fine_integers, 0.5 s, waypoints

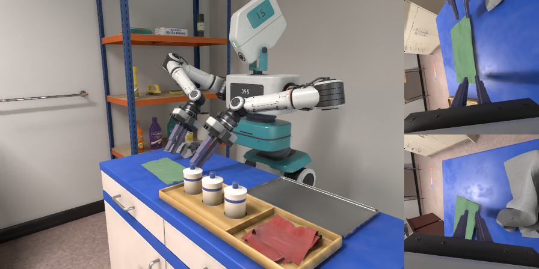R 497 -87 49, 62 9 -78, -78 6 -62, 21. L 513 116 48, 59 -25 -77, -78 6 -62, 21. Base. Camera 1114 934 404, -59 -77 -24, -79 61 -1
49726,-8655,4907,-17723,18213,-5231,2087,51324,11603,4781,-17632,20477,-8820,2094,0,0,0

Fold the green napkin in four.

49000,-11164,7765,-18004,18801,-4950,2387,50707,10567,6980,-21335,18365,-7870,3694,8,1,-1
